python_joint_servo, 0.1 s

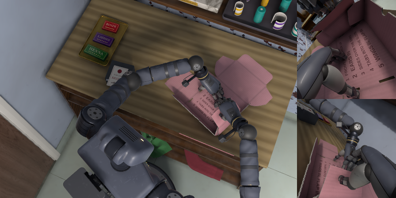R joints 58 42 -58 98 99 -47 -36, 548 -52 131, 12 39 -91, 27 87 40, 30, tips 16 25 125, 21 70 126, 4 70 125, -12 71 122, -27 72 109. L joints 57 19 -50 65 79 -73 -53, 611 60 15, 2 -1 -100, -14 99 -2, 92, tips 15 7 124, 21 -97 126, 4 -103 124, -12 -99 122, -28 -99 105. Torso joints 621. Base. Camera -53 -334 1749, 23 31 -92, 74 -67 -4
right.servo_j([1.008, 0.734, -1.020, 1.707, 1.725, -0.826, -0.624])
right.gripper.move(0.030)
right.move_thumb(0.016, 0.025, 0.125)
right.move_index(0.021, 0.070, 0.126)
right.move_middle(0.004, 0.070, 0.125)
right.move_ring(-0.012, 0.071, 0.122)
right.move_little(-0.027, 0.072, 0.109)
left.servo_j([0.988, 0.332, -0.879, 1.131, 1.382, -1.280, -0.926])
left.gripper.move(0.092)
left.move_thumb(0.015, 0.007, 0.124)
left.move_index(0.021, -0.097, 0.126)
left.move_middle(0.004, -0.103, 0.124)
left.move_ring(-0.012, -0.099, 0.122)
left.move_little(-0.028, -0.099, 0.105)
torso.move(0.621)
base.move(0.000, 0.000, 0.000)

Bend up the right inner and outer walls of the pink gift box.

right.servo_j([1.045, 0.748, -0.982, 1.677, 1.780, -0.888, -0.644])
right.gripper.move(0.031)
right.move_thumb(0.016, 0.024, 0.124)
right.move_index(0.020, 0.070, 0.125)
right.move_little(-0.028, 0.072, 0.109)
left.servo_j([0.970, 0.319, -0.889, 1.084, 1.378, -1.268, -0.962])
left.gripper.move(0.077)
left.move_thumb(0.015, -0.004, 0.126)
left.move_index(0.021, -0.094, 0.126)
left.move_middle(0.004, -0.098, 0.125)
left.move_ring(-0.012, -0.100, 0.122)
torso.move(0.620)
